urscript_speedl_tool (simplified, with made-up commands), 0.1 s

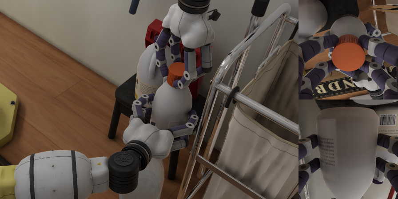R 153 895 832, 43 22 88, -90 0 44, 115, tips 30 -72 235, 29 69 234, -29 72 234, -29 -76 235. L 163 727 850, -1 100 0, 57 0 -82, 39, tips 30 33 234, 29 -32 234, -29 -30 234, -29 31 234. Camera 1308, 7 71 70, 100 -10 0

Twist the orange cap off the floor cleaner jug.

right: speedl(in_tool([0.000, 0.000, 0.001, 0.00, 0.00, 0.00]), a=5)
right: rq_move(128)
right: set_thumb([0.000, 0.000, 0.000])
right: set_index([0.000, 0.000, 0.000])
right: set_middle([0.000, 0.000, 0.000])
right: set_ring([0.000, 0.000, 0.000])
left: speedl(in_tool([-0.004, -0.004, -0.002, 0.00, 0.01, -1.83]), a=5)
left: rq_move(224)
left: set_thumb([0.000, 0.000, 0.000])
left: set_index([0.000, 0.000, 0.000])
left: set_middle([0.000, 0.000, 0.000])
left: set_ring([0.000, 0.000, 0.000])
